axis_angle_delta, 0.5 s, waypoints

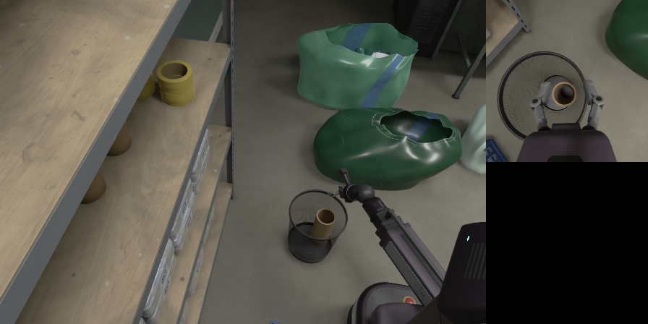R 587 371 397, 52 45 -72, 66 -75 0, 49. Camera -421 604 1743, 62 11 -77, 19 -98 2

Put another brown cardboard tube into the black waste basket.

position: 0.0 0.0 12.8; rotation: -0.15 -0.99 -0.04 0.2
